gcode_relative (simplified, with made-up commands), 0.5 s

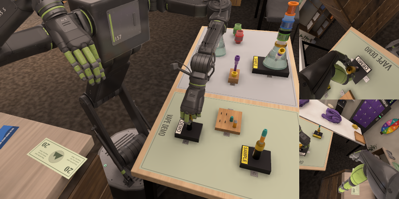R 340 -339 428, 0 0 -100, 100 0 0, 96, tips 15 -12 123, 21 106 124, 4 106 125, -13 107 122, -28 104 102. L 451 -19 97, -6 26 -96, -23 94 27, 22, tips 16 -28 124, 24 -65 125, 6 -65 125, -10 -42 57, -22 -41 51. Base. Camera 838 -587 738, -57 53 -63, 72 69 -7

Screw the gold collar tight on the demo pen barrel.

T2 G91 G1 X-0.4 Y0.4 Z-0.3 A0.3 B0.1 C-57.1 S7.5
